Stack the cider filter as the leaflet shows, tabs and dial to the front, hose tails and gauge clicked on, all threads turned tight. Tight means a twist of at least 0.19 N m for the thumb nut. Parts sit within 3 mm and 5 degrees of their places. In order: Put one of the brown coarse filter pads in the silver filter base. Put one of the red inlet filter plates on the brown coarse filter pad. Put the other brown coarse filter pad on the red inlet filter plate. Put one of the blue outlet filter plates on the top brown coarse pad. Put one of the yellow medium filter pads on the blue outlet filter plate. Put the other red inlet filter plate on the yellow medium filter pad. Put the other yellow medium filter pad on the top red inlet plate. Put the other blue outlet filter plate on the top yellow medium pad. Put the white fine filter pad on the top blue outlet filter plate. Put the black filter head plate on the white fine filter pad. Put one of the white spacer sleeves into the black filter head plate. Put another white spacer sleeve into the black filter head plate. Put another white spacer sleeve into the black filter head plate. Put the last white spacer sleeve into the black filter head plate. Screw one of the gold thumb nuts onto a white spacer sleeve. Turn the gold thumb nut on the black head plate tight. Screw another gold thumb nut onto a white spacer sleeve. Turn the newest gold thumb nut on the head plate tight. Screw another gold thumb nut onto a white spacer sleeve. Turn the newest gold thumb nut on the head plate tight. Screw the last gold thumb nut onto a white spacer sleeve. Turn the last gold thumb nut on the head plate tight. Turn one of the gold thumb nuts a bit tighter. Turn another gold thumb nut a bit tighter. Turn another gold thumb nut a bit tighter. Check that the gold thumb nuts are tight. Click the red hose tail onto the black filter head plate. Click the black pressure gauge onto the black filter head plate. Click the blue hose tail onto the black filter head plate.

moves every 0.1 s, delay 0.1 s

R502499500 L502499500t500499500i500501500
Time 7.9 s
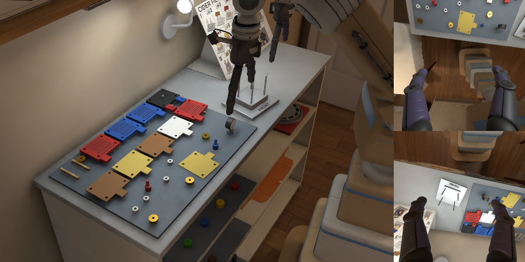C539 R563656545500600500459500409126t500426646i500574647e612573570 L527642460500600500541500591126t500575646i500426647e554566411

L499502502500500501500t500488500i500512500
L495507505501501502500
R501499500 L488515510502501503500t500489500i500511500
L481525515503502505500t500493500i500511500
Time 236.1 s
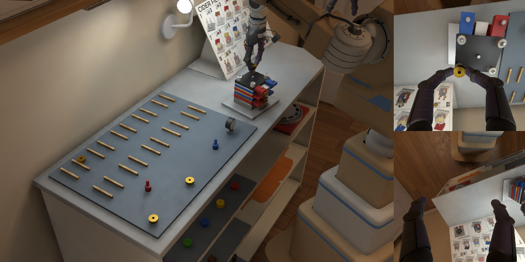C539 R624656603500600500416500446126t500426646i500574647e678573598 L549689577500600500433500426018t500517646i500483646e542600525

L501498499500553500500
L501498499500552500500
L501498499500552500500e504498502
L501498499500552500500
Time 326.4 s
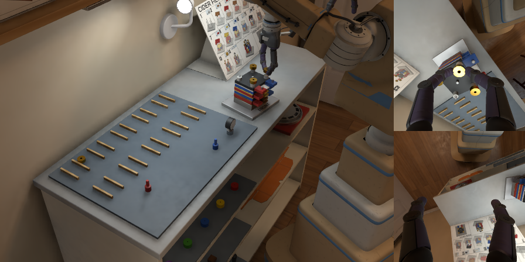C539 R625656607500600500416500445126t500426646i500574647e679573602 L560688567500600500529500404019t500518645i500482646e537598522

L501502499
L501502499
hold
L501499499500501500500
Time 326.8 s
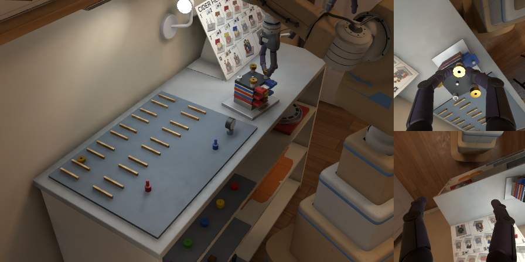C539 R625656607500600500416500445126t500426646i500574647e679573602 L560689567500600500529500404018t500518645i500483646e537599522

L501499499500506501500
L501499499500514501500
L501499499500529500500
L501499499500544500500e504493501
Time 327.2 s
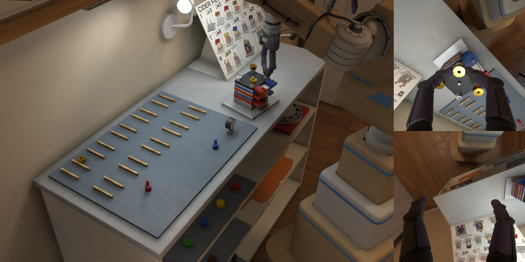C539 R625656607500600500416500446126t500426646i500574647e679573602 L560689567500600500506500400019t500518645i500483646e537598523

L501499499500551500500
L501499499500552500500
L501499499500551500500e506492502
L501499498500552500500
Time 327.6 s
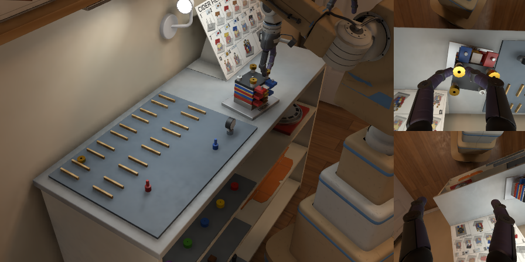C539 R625656607500600500416500445126t500426646i500574647e679573602 L560689567500600500442500418019t500518645i500482646e538595523

L501499498500552500500
L501499498500552500500
L501499498500552500500e508492503
L501499498500552500500e506495503
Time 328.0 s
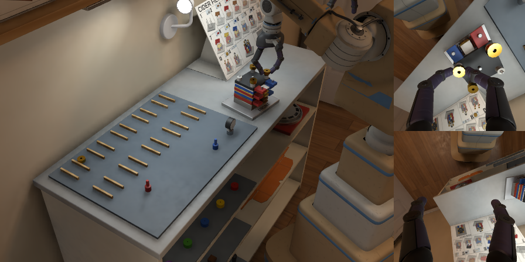C539 R625656607500600500416500446126t500426646i500574647e679573602 L560689567500600500400500493019t500518645i500482646e541590523

L501499498500552501500
L501499498500551501500e502500502
L501499498500551500500e500504502
L500499498500552500500
